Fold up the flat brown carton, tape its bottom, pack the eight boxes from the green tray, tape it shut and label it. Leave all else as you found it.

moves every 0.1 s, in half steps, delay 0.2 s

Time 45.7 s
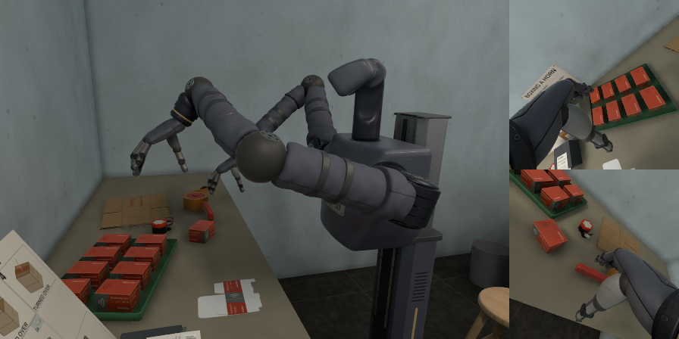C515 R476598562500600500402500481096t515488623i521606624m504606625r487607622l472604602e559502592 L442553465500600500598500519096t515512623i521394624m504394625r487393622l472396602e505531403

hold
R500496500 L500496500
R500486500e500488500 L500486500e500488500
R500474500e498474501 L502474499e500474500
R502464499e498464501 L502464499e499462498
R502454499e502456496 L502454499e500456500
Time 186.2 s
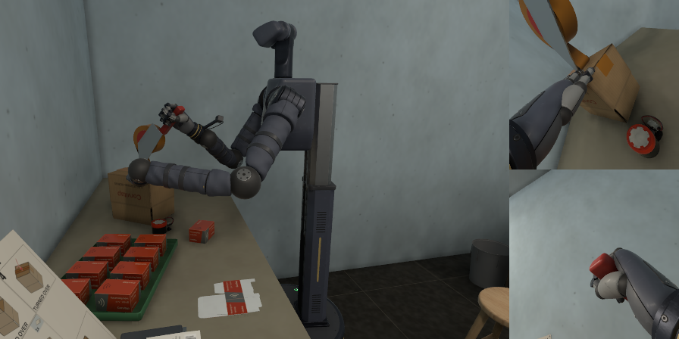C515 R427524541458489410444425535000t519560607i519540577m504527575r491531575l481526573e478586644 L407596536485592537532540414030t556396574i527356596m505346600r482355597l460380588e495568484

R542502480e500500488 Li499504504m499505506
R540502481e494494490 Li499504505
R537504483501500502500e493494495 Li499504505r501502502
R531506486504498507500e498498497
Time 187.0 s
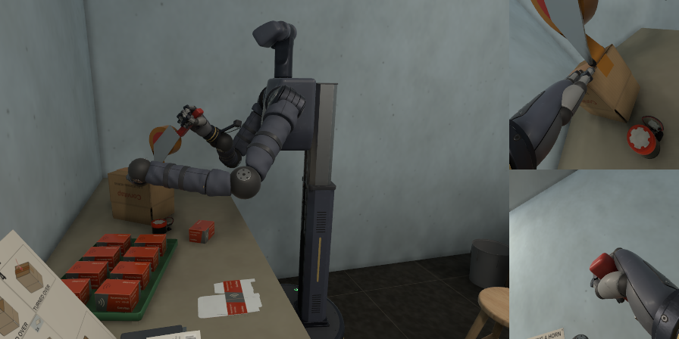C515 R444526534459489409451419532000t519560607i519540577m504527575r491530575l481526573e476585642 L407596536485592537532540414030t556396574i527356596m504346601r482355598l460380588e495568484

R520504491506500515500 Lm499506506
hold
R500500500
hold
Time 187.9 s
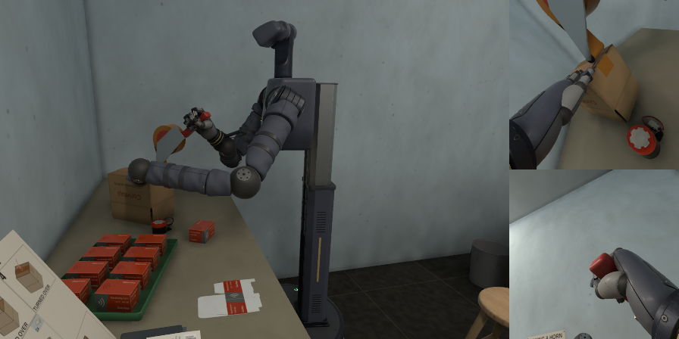C515 R450528532460487409458414530000t519560607i519540577m504527575r491530575l481526573e475584642 L407596536485592537532540414030t556396574i527356597m504346601r482355598l460380588e495568484

R518516492502500503500e484486496 Li500503503m499506507
R513520495500500504500e487490498 Li500504504
R507524496e494496501 Lr501504504
R502528496505500504500e498500504 Li499505505m499507507l500498497
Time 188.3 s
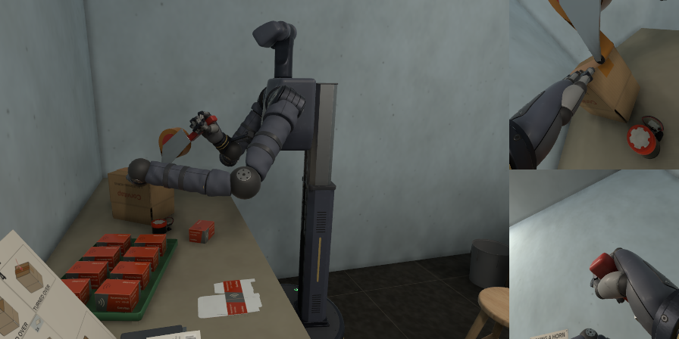C515 R455531530460485410460414532000t519560607i519540577m504527575r491530575l481526573e473582641 L407596536485592537532540414030t556396574i527356596m504346601r483355598l460379588e495568484

R502530499505500504500e500500507 Lr500503502
R500526500e500500504 Lr500500499
R499516498e499500503 Lr500499498
Re498498501 Lm500506506r500500499
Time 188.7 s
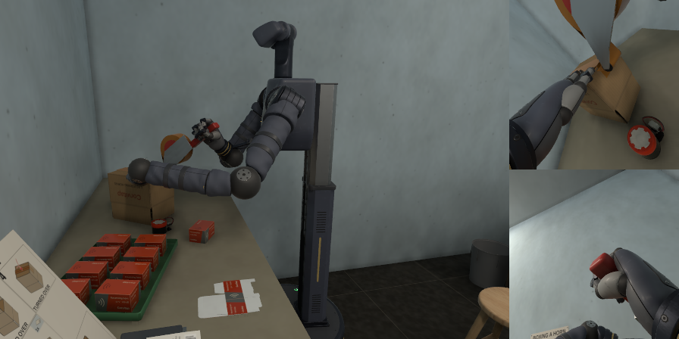C515 R456537529460485410461414532000t519560607i519540577m504527575r491530575l481526573e473583642 L406596536485592537532540414029t556396574i527357597m504347602r482356599l461380588e495568484

Lr500499500
hold
R498500501505500504500
R497500502506500510500
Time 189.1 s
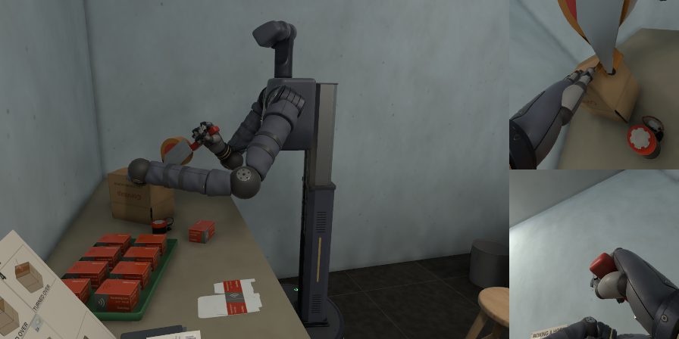C515 R456538529460485410461414532000t519560607i519540577m504527575r491530575l481526573e473583642 L407596536485592537532540414029t556396574i526357597m504347602r482355597l461380588e495568484

R495502503507498517500 Li500504505
R494504501507498519500
R494502501508498521500 Li500504504
R492502502508496521500 Lm500507507
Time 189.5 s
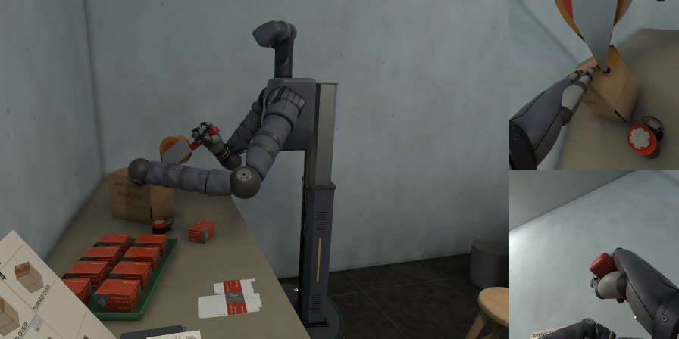C515 R456539530461484409466411530000t519560607i519540577m504527575r491530575l481526573e471581643 L407596536485592537532540414029t556396574i526357597m504347602r482355597l461380588e495568484

R490502503508496521500
Li501504504m501507508r500501501
Li501504505
Lm502507508
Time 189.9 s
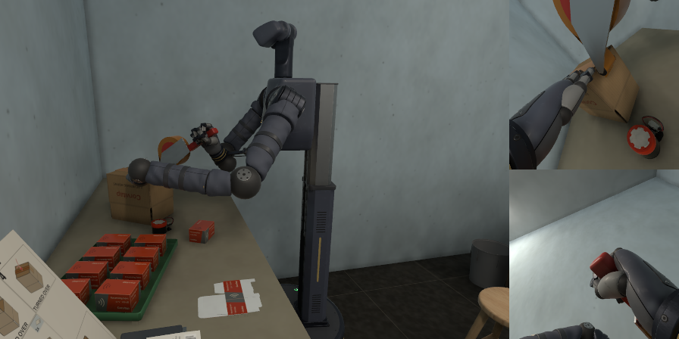C515 R455539530465482408477407527000t519560607i520540577m504526575r492530575l481525573e467578646 L407596536485592537532540414029t556396574i526357597m503347602r482355597l461380588e495568484

Lm502507507r500501500
R495500503505500509500 Li501504504r500499499
R497500502506498518500 Lr500500499
R500500500507498524500
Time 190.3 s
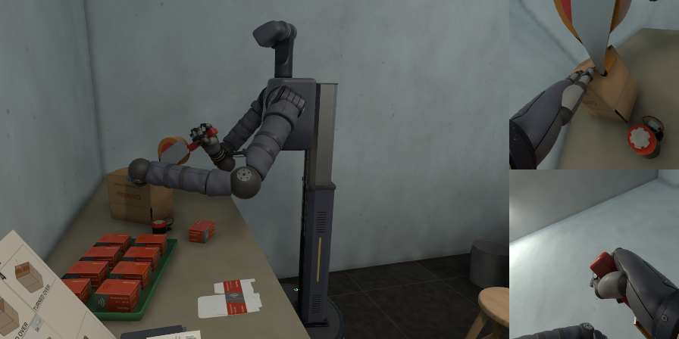C515 R455540530465482408477407527000t519560607i520540577m504526575r492530575l481525573e467578646 L406596535485592537532540414029t556396574i526357597m504347602r482355598l461380588e495568484

R498500501507498519500 Lr500501501
hold
Li501503504
hold
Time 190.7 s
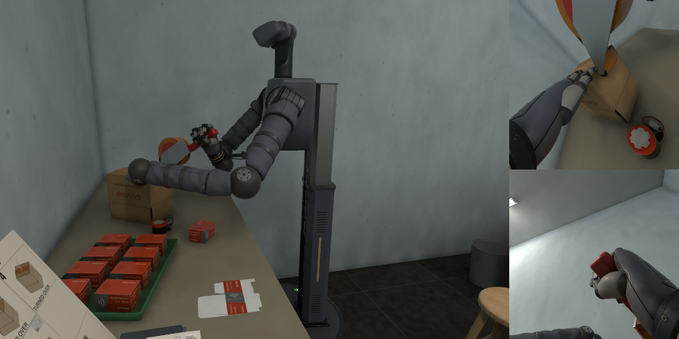C515 R456540530467481408484405525000t519560607i520540577m504526575r492530575l481525572e465576646 L406596535485592537532540414029t556396574i527357597m504347602r482355597l461379588e495568484

R494500501
R494510501 Li501502503m502506507
R494520501506498510500
R494524501 Li501503503
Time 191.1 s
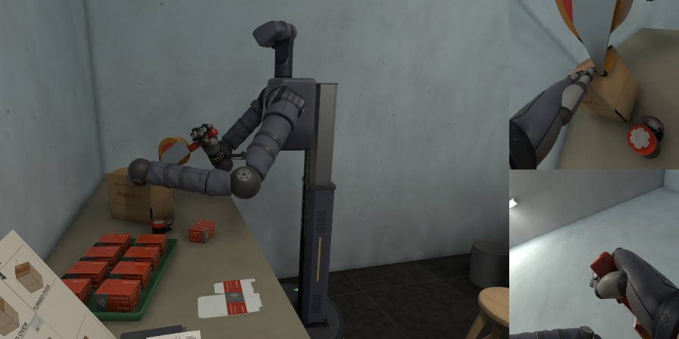C515 R456540530467481408484405525000t519560607i520540577m504526575r492530575l481525572e465576647 L406596535485592537532540414029t556396574i527356597m504347602r482355597l461379588e495568484

R494524501506500510500 Li501504504
R495524503504500511500 Li501503503m502506506
R495522503
R504510495504500500500
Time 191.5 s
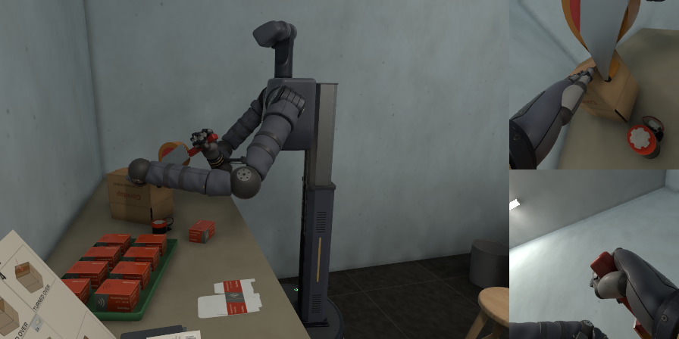C515 R456545530468481407486404524000t519560607i520540577m504526575r492530575l481525572e465576647 L407596535485592537532540414029t556396574i527357598m504347602r482355598l461379588e495568484

R519492489500502488500 Li501502502m501506506
R530476487499502487500 Li500502501
R530466487500502488500 Li500502501
R526456489501500495500 Li500501500
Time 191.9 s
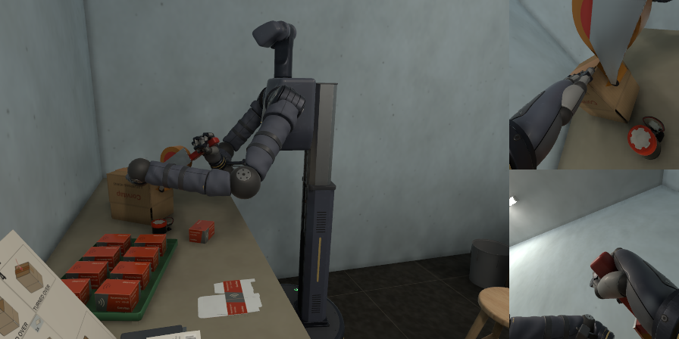C515 R459546529465482408479406526000t519560607i520540577m504526575r492531575l481525572e469580644 L406596536485592537532540414029t556396574i528357598m505347602r482355598l461379588e495568484

R524450490501500497500 Li500501499
R520444491e505500476 Li500500498
R520436491502500499500e503498473 Li500499497
R513424495502500499500e496490473 Li501498496
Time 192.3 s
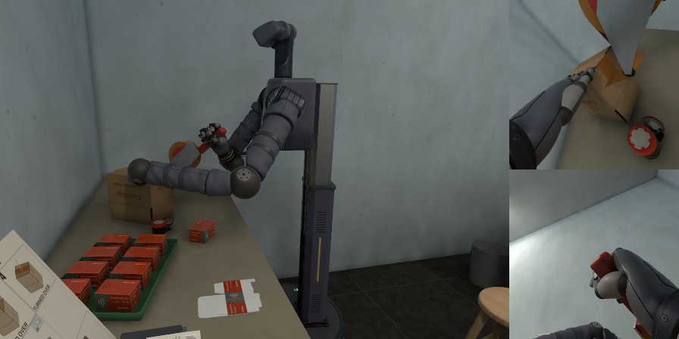C515 R465536526464483408474408528000t519560607i520540577m504526575r492531575l481525572e472582639 L406596536485592537532540414029t556396574i527357598m505347602r482355598l461379588e495568484

R506416499499500498500e474472471 Li501498495m501506507
R503410501e454452469 Li501498495
R503416498502500499500e445438470 Li501497494
R502448499e461454481 Li501497494
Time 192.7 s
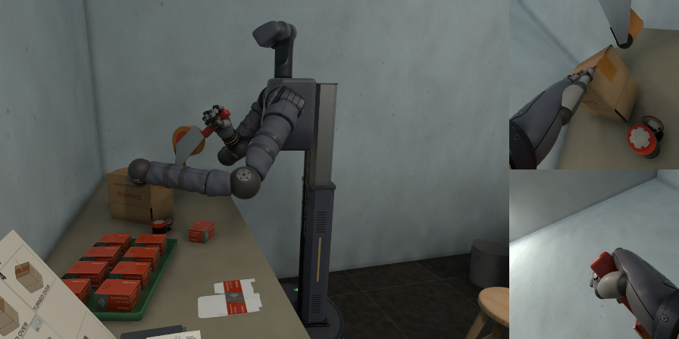C515 R467519525463482409471409530000t519560607i520540577m504526575r492531575l481525572e468576633 L406597535485592537532540414031t556396574i527355596m505346601r482355597l461379588e495568484

Re485482495 Li500497493
Li500498497m500508508
Li499502503
R499494505504500500500e491492505 Li499504506
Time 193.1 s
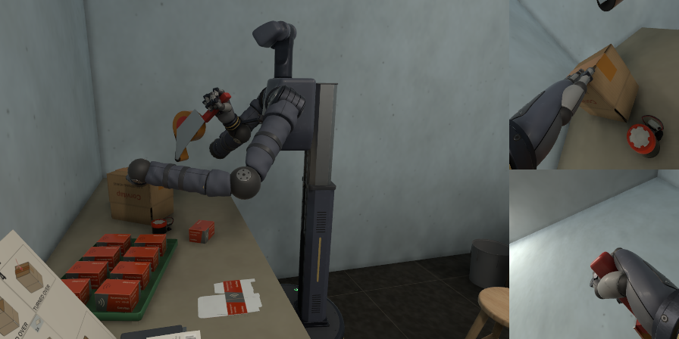C515 R468510525463482409470409530000t519560607i520540577m504526575r492531575l481525572e463571630 L406597535485592537532540414032t556396574i528353592m505345600r482354597l460379588e495568484

R493470539515502489500e464466521 Lm501508509l500501500
R489452576527506479500e434432538 Lr501502502
R491486591541508471500e431422552 Li500501501m501509510
R492540586551508465500e456450556 Li500502502l499496495
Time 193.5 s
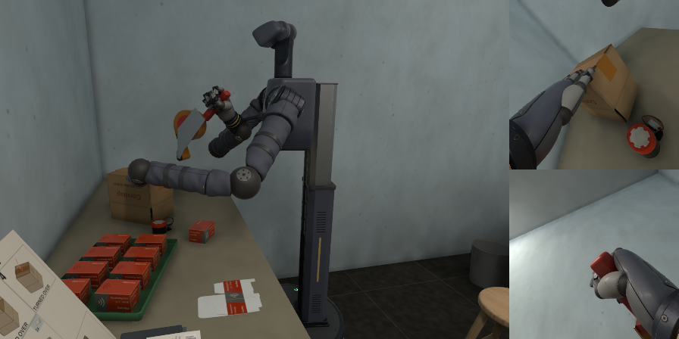C515 R467506531461490409464410525000t519560607i520540577m504526575r492531575l481525572e456564635 L406597535485592537532540414031t556396574i527355595m504345600r482354597l461380589e495568484

R493580564557506462500e483486547 Li500502502
R494600541557502462500e497502534 Li500502502
R491610528558500464500e501508530 Li500502502m500508508
R490612527556500465500e502508527
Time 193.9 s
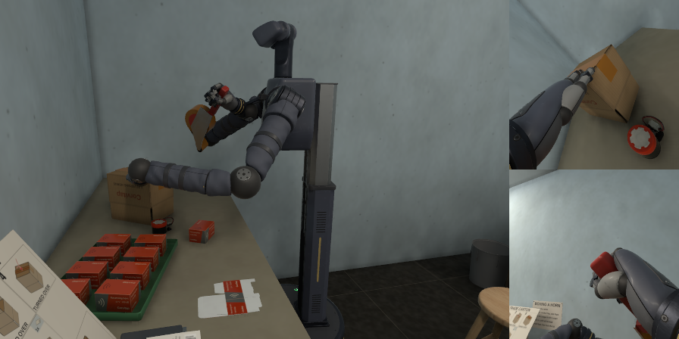C515 R465515546459528413444417500000t519560607i520540577m504526575r492531575l481525572e451559643 L406596536485592537532540414030t556396574i527356596m504346602r482355597l461380589e495568484

R490612527555496463500e499504533
R490612527555492463500e497500539 Li500502503m500509509
R491612524554488461500e498498540
R491614519552484463500e500498535 Lr500501502
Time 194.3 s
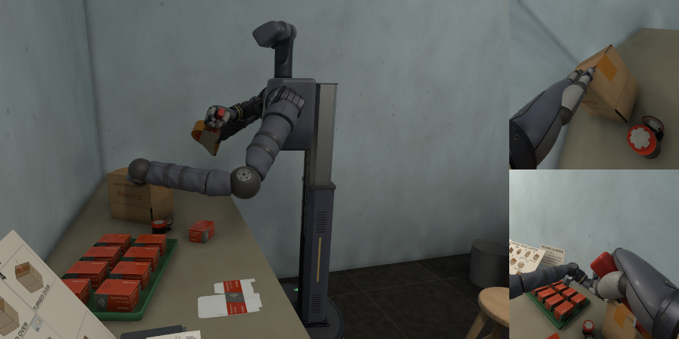C515 R464541553475568431424442470000t519560607i520540577m504526575r492531575l481525573e452562651 L406596536485592537532540414030t556396574i527356596m504346602r482355597l461380588e495568484

R490616511549482462500e499500526
R490618503547480461500e497498515
R490618499539482468500e510516508 Lr501500500
R494620497530486476500
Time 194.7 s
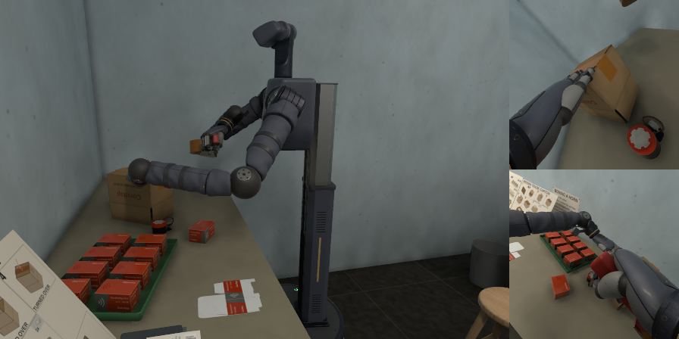C515 R463572559509592463418486444000t519560607i520540577m504526575r492531575l481526573e454563661 L406596536485592537532540414030t556396574i527356597m504347602r482355598l460380588e495568484

R497622499520490486500
R498618501
R498602501505500501500 Lr500500499
R500582500
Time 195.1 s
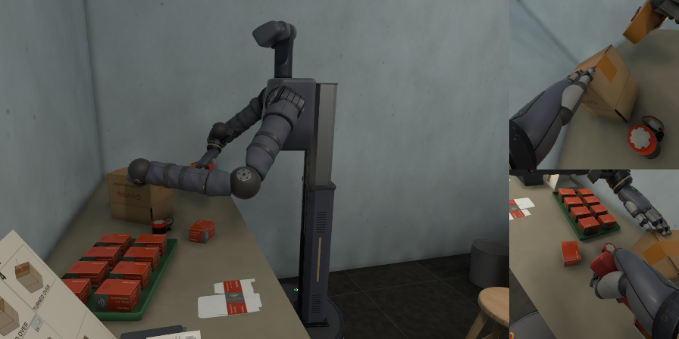C515 R463599559528594481424510436000t519560607i520540577m504526575r491531575l481526573e460571663 L406596536485592537532540414030t556396574i527356597m504347602r483355598l460380588e495568484

R499568498 Lr500501500
R499562498e516516504 Li500502502r500500501
R500548500e511510503 Lm501509509
R500536500e508508502
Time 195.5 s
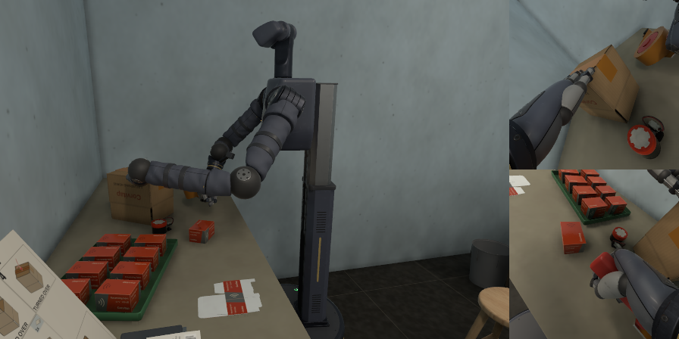C515 R463617559529594481424511436000t519560607i520540577m504526575r491531575l481526573e466576665 L406596536485592537532540414030t556396574i527356597m504347602r482355597l460379588e495568484

R498528501e507506500 Li500503502r500500499
R498522501e504506500 Lr500500499
R499512498e502504499 Li500502503r500499499
Li500501502r500500501
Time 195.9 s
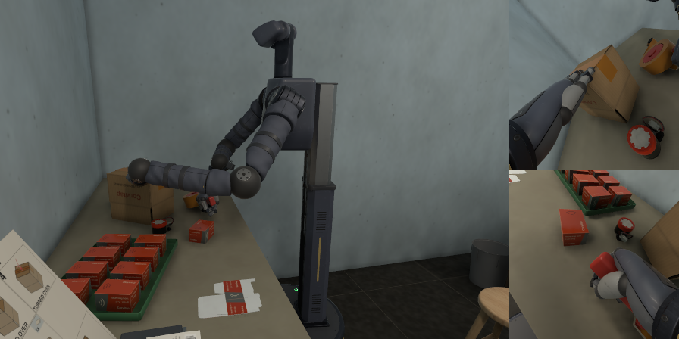C515 R463625559528594481424510436000t519560607i520540577m504526575r491531575l481526573e468578665 L406596536485592537532540414029t556396574i527357596m504347602r482355597l460379588e495568484

Li500502503r500501501
R500500500 Lr500500499
R500502500498500497500t500513491i500496496m500500494r500500497l501499497 Li500503503r500500499
Rt500505497i500498499m500500498r500500499l500500499 Lr500499499
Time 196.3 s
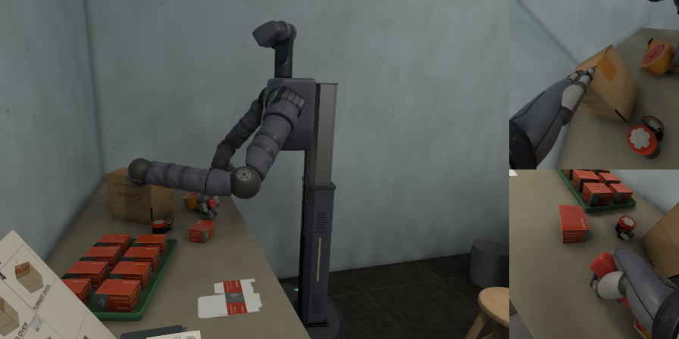C515 R463626559527595483423510436000t519560607i520540577m504526575r491531575l481526573e468578665 L406596536485592537532540414029t556396574i527356597m504347602r482355598l460379588e495568484

Rt500499500i500500499m500501500r500501500l500501500
Rt499499500i500501500m500501500r500501501l499501501 Lr500499498
Rt499499501i500501501m500502501r499502501l499501501 Lm501508509r500498497
Rt499498501i500502501m500503501r499502501l498501501 Lr500499499
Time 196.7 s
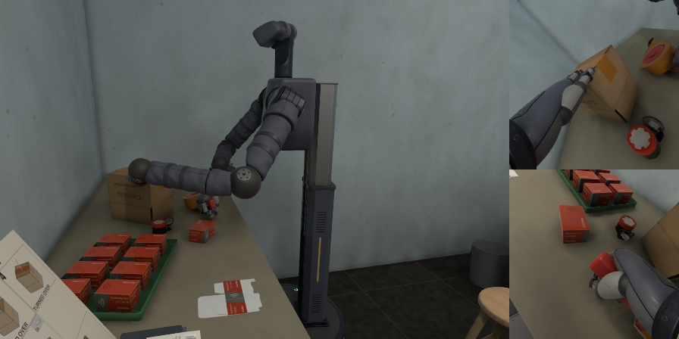C515 R463626559527595482424510436000t520558609i520541578m504527577r491532576l480527574e468578665 L406596536485592537532540414029t556396574i527357597m504347602r482355597l460379588e495568484

Rt497471513i502514531m501528533r497522530l496528529
Rt496451514i503541544m501553544r496545541l495555535 Lm501507507
Rt495441508i502541535m500553536r498550534l496553525 Lr500498497
Rt497464502i501534513m499527512r499527513l498532504 Lr500499498
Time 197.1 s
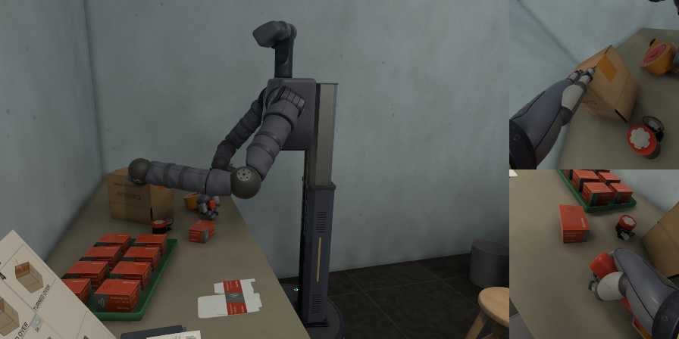C515 R463627559528594482423510437000t519549614i520543589m504533588r490536586l478532585e468578665 L407596536485592537532540414029t556396574i527357597m504346602r482354597l460379588e495568484

Rt499491500i498515502m499513503r500517505l498516498 Lm501508508
Rt501506501i498505501m499512503r499521505l498508498
Rt501507501m499514503r499523505 Li501503503m502508508r500504504
Rm499515503r499523503 Lr500500499
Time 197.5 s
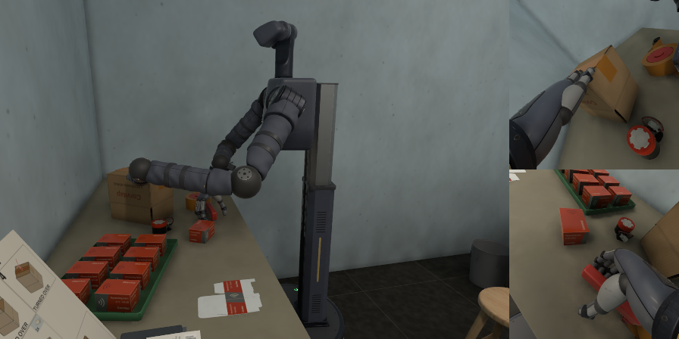C515 R463625559527594481423509436070t514499624i522590625m504579622r488572618l474588610e468578665 L407596536485592537532540414029t556396574i526357597m504347602r482355598l460379588e495568484

Rm499515503r499524502l500501500 Li501503503r500499498
Rr498525500l500501500 Li501503503
Rm499511502r497525499 Lr500499497l500501500
Rm499510501r497523499 Lm503506506r500499496
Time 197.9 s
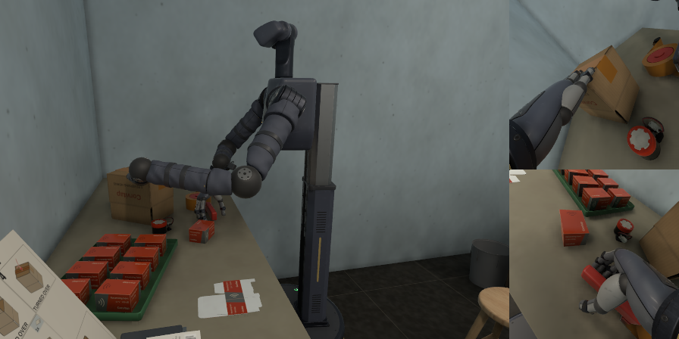C515 R464624559526595480423508436070t515504624i521589625m504589625r489584621l472591608e468578665 L407596536485592537532540414028t556396574i526358598m504348603r482356599l460379588e495568484

Rr496517499
R490522503510502497500r496509500 Ll499496495
R484520505516504500500m499508501r496503500 L499514498i501502504r500500501
R478518506520504502500r496499500 Lr500499501
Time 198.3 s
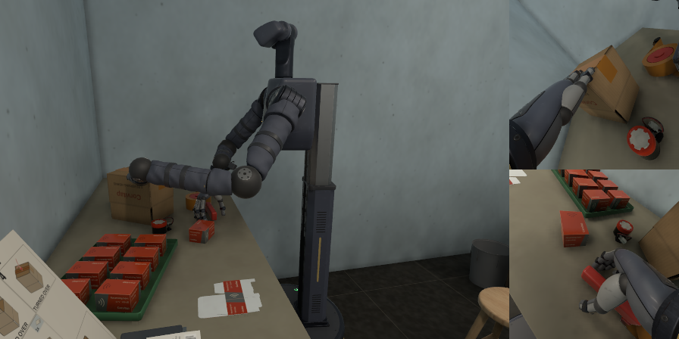C515 R463624559525595480423507436071t515504624i521589625m504591626r489605620l472592608e468578665 L407596536485592537533540414029t556396574i526358597m504347602r482356596l461382591e495568484

R477518509520504502500r497495501 Li501502503
R478516510521506504500m497507501r498494501 Li501502502
R478516510521506504500r500492501 Li501502503
R477514509521506504500m496505501r502490501 Li501502502
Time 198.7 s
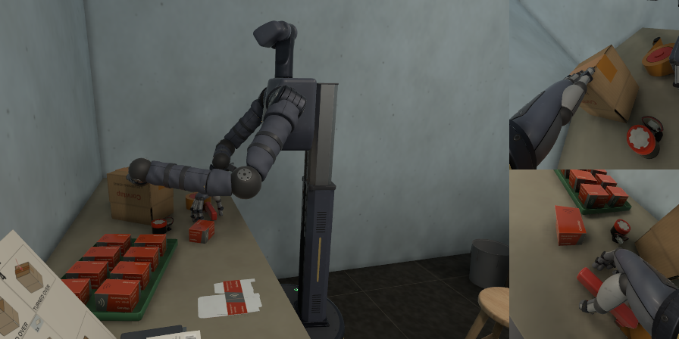C515 R460624559519598490421509439071t515504624i521589625m506592625r485604621l472592608e466577660 L407596535485592537533540414030t556396574i527356597m505347602r482355597l460380588e495568484

R478514510521506504500r503490500
R480512509519506505500m495504501r502493500 Li500502502
R482512508517506506500 Li500501501
R486512508513506502500m497503501 Li500502502
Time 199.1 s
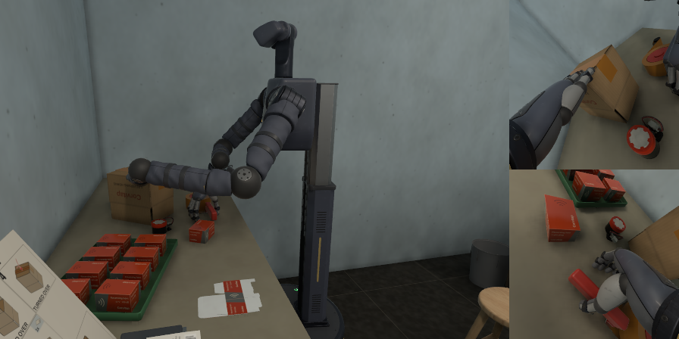C515 R457624560514599500419511442071t515504624i521589625m505592625r487593622l472592608e464576656 L407596536485592537532540414030t556396574i527356597m505346601r482355597l460380588e495568484

R491506505e491492493
R494480506m499502501 Lm501507508
R496450505t499500500 Li500503503
R499430498m502497499
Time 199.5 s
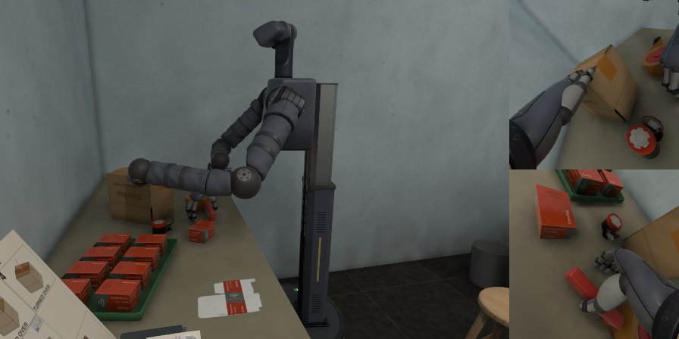C515 R454624562511599507417513446072t515504624i521589625m502593626r487590621l472592608e462574653 L407596536485592537532540414030t556396574i527356596m505346601r482355597l460380588e495568484

R499428498m502496499
R500430500m502496499 Li499503503
R498436501e478474490
R498462501 Li499503504m500507508
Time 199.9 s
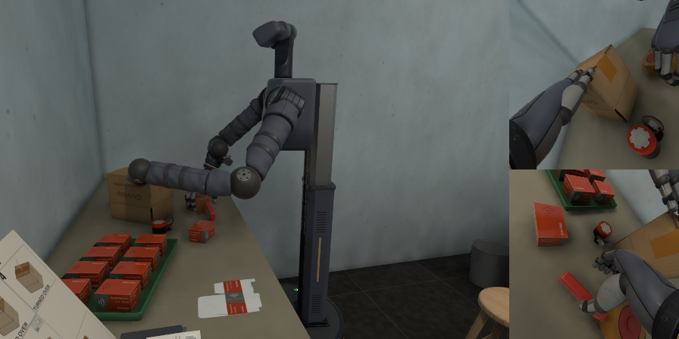C515 R454609562511599507417514446071t515504624i521589625m503591625r487590621l472592608e458569651 L407596535485592537532540414030t556396574i527356596m505346601r482355597l460379588e495568484

R499488498 Li499504504
Li499503504m500507507
hold
L501510502
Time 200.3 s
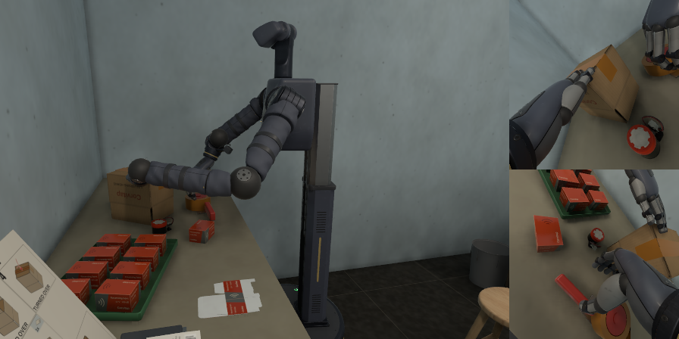C515 R454602562512599507417514446070t515504624i521589625m504589625r487590621l472592608e456567650 L407596535485592537532540414030t556396574i527357596m505346602r482355597l460379588e495568484

L500498500m500508508
L500486500
L500478500
L501472495i500500499
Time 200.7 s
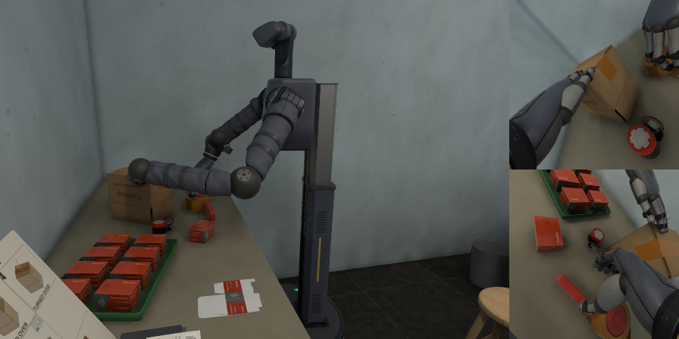C515 R454602562512599508417514446070t515504624i521589625m504589625r487590621l472592608e456567650 L407595535486592537532539414028t556396574i526358598m504348604r482355597l460379588e495567484

L504470463i500498498m501500500
L506472427i501498497m500495495
L508472410m500494493
R500500500 L506476415i500499499m499495495
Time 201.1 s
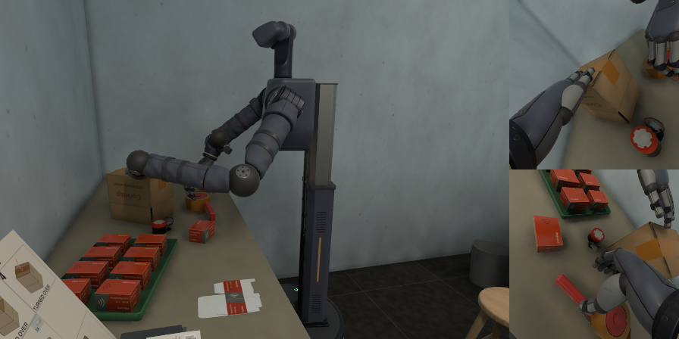C515 R454602562512599507417514446070t515504624i521589625m504589625r487590621l472592608e456567650 L407589530486593535532538413026t556396574i526357598m505353608r482355597l460379588e496564480

L503486450l500498497e503478485
L501494486m500499499
hold
hold
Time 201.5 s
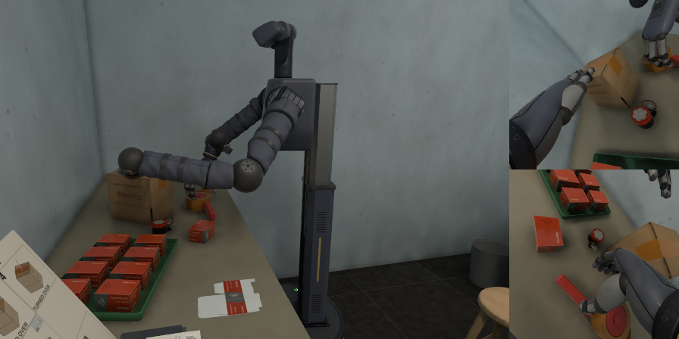C515 R454602562512599508417514446070t515504624i521589625m504589625r487590621l472592608e456567650 L408585515486593535532538413030t556396574i527356597m504347602r482355597l460379588e497559477

hold
hold
L500502500
hold
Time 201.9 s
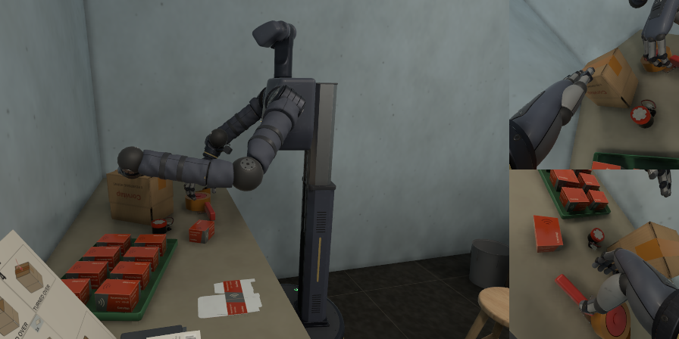C515 R454602562512599508417514446070t515504624i521589625m504589625r487590621l472592608e456567650 L408585515486593535532538413029t556396574i527356597m504347602r482355597l461379588e497559477

hold
L500500500
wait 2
Rt505502501i501504500m500501500 L500500500
Rt532520499i502516497m500511501r500504500l500501500
Rt553545487i503529491m500531498r499514499l498505498
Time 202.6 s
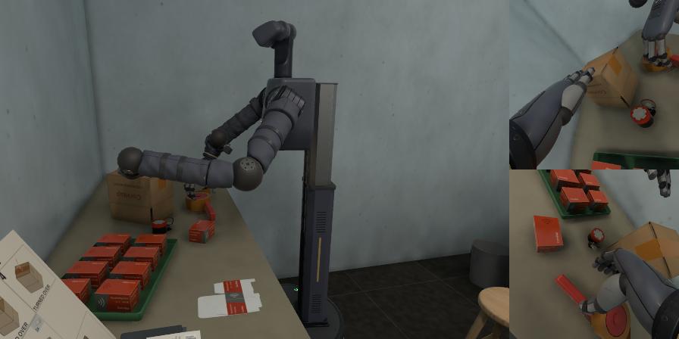C515 R454602562512599508417514446070t516505625i521590625m504589625r487590621l472592608e456567650 L408585515486593535532538413029t556396574i527356597m504347602r482355597l461379588e497559477

Rt549567468i504541479m500546490r497535491l493518490
Rt516574455i504532480m501544481r496541483l490526483
Rt487557463i502519486m501530480r497531483l490525479
Ri501509491r498516489
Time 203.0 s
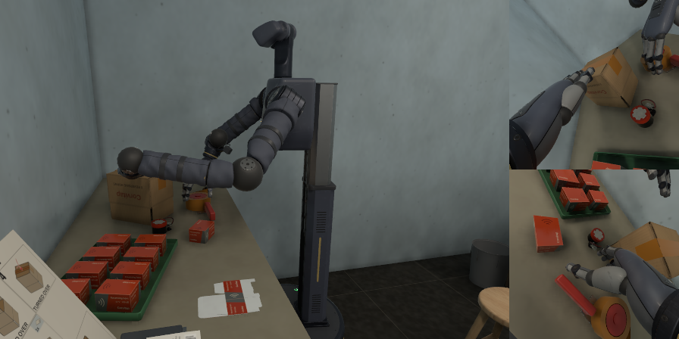C515 R454602562512599508417514446048t577572595i525633607m504637616r484625613l466607601e456567650 L408585515486593535532538413029t556396574i527356597m504347602r482355597l461379588e497559477

Rt487510495i501506494m500507493r499508493l497507492
Rt494503499r499506494
R487476505t498502499 L492500510501488486500
R462432518l500502497 L479500528501464462500
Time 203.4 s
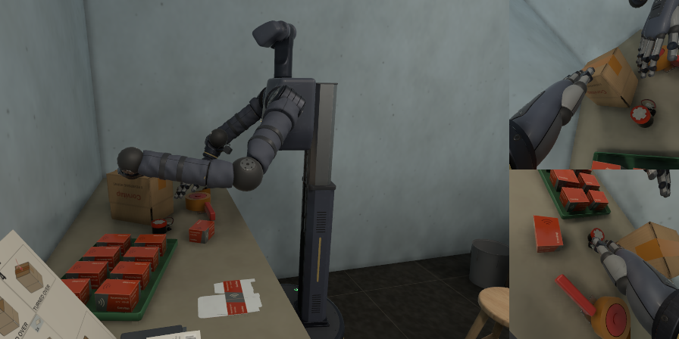C515 R454602562512599508417514446030t556603576i527643597m505653602r482642600l460621588e456567650 L408585515486593535532538413029t556396574i527356597m504347602r482355597l461379588e497559477

R443404526499502498500r500501499 L470500540499448447500
R437398530498508497500t501500500e464446518 L467498543500444444500
R431404533491524489500t499500500e460428530 L469498541500444444500
R426416536482548478500t499500500e460412547 L470500540502444443500
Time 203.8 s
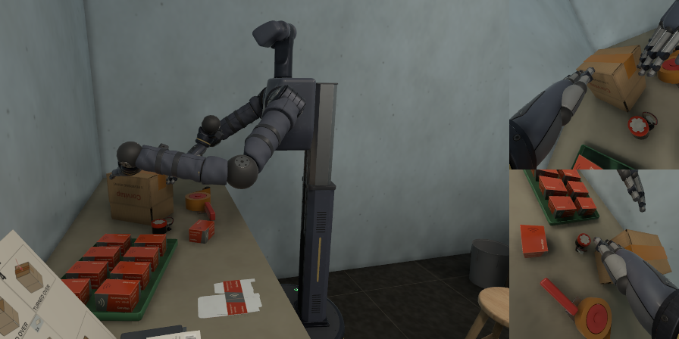C515 R443584567513599506416514448030t556604574i527643597m505653602r482645597l461621588e450558653 L403586523508594534570520431030t556396574i527356597m504347602r482355597l461379588e491557478

R424432540475568469500t499500500e475432549 L469502539502444443500
R427446538473578465500e493474536 L469502541499444443500
R433458537472580463500t498501500e505506525 L470502540499444443500
R436462537472580463500t501500500e508512521 L471502538500442444500
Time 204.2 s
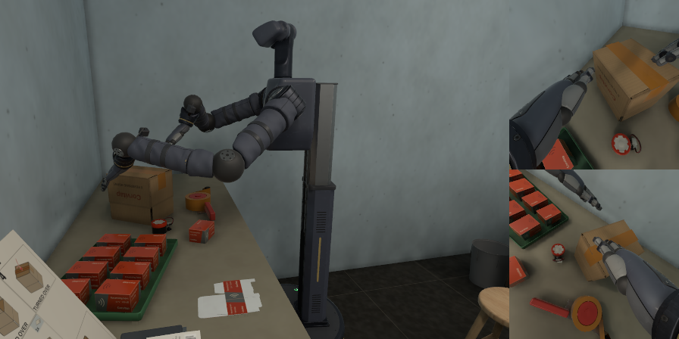C515 R428568574530593479405528488030t556603574i527643597m505653602r482645597l461621588e445545663 L397586532532584543593483466030t556396574i526356597m504347602r482355597l461379588e481554484

R440466535472580463500t501500500 L473500537500442444500
R441474534472580463500t501500500 L475496536502444443500
R446490534472580463500 L475492536502444443500
R451508531472580463500 L476488535499444443500
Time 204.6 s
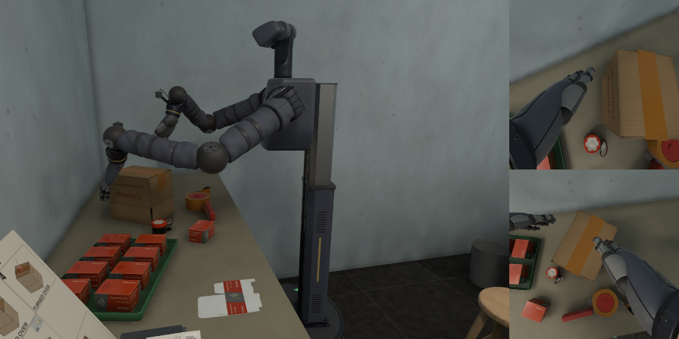C515 R414560580529574440424556533030t557604574i527643597m505653602r482645597l461621588e446548666 L392585541543567561582443505030t556396574i526356597m504347602r482355597l461379588e469550494

R454526529472580463500t501500500 L479482531499446443500
R457544525472580463500 L480476530500446444500
R459558521472580463500e534552506 L482472536500450449500
R460566514473580465500t499500500e537558492 L480470549501458458500
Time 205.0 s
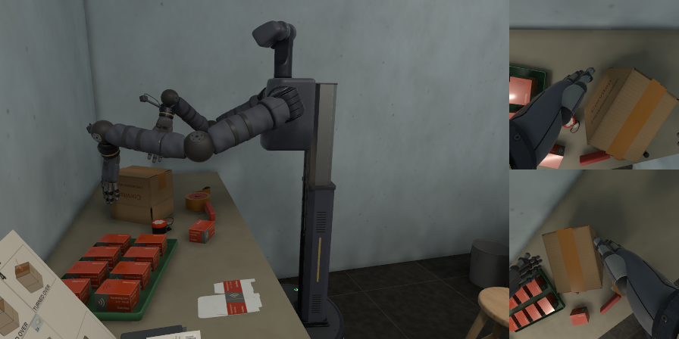C515 R402564586502553415472582550030t557603574i527643597m505653602r482645597l461621588e452558668 L387581548539549578541415532030t556396574i526356597m504347602r482355597l461379588e458543506

R463568501479564473500t498501500e534554475 L486488552500472472500
R473566478488538484500e523538468 L500522548499488487500
R484550472494518494500t499500500 L508532533
R494524482 L505518513
